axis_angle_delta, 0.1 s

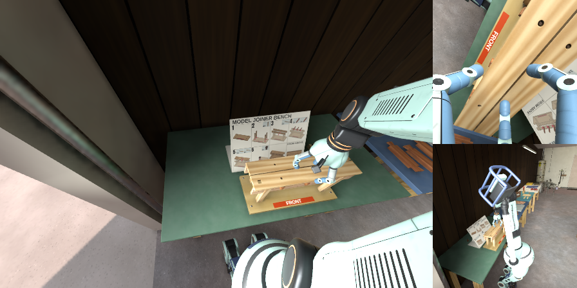R 232 -178 247, 1 -2 -100, 100 4 1, 70, tips 0 -43 147, 37 21 147, -37 22 147. Base. Head -10 52. Camera 46 197 709, 61 -11 -79, -17 -99 0

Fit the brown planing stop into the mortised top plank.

position: 3.8 2.0 1.6; rotation: -0.39 0.07 0.92 7.6; gripper: 5.0; thumb: 0.0 1.2 0.0; index: -1.1 -0.6 0.0; middle: 1.0 -0.6 0.0
base: 0.0 0.0 0.0
